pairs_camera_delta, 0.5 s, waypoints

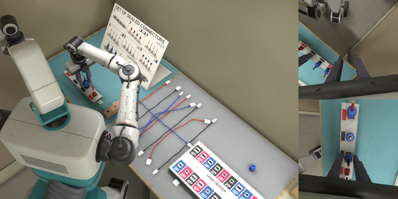R -318 -84 1571, 0 58 81, 79 -50 36, 34. L -546 -140 1439, 0 58 81, -100 6 -4, 34. Base. Camera 1278, 0 -59 -81

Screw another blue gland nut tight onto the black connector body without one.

R: position x=+1 y=+0 z=+0 rotation rx=+0.0 ry=+10.3 rz=+14.2 grip=-17 | L: position x=+0 y=+0 z=+0 | base forward=+0 left=+0 turn_left=+0.0
